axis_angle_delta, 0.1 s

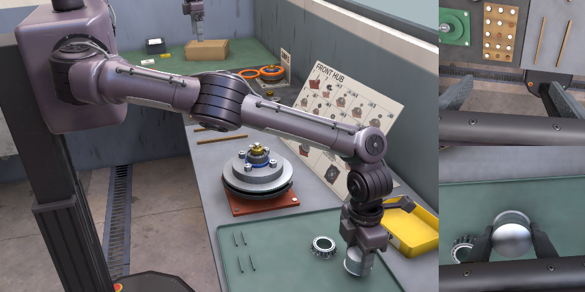R 581 -465 38, 0 0 -100, -3 -100 0, 51. L 403 435 344, 0 0 -100, 0 -100 0, 110. Base. Camera 199 -1010 705, 15 85 -50, 98 -21 -7

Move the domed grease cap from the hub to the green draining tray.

right position: 0.0 0.0 -1.2; rotation: 0.39 0.19 -0.90 0.1; gripper: 4.0
left position: 0.0 0.0 0.0
base: 0.0 0.0 0.0
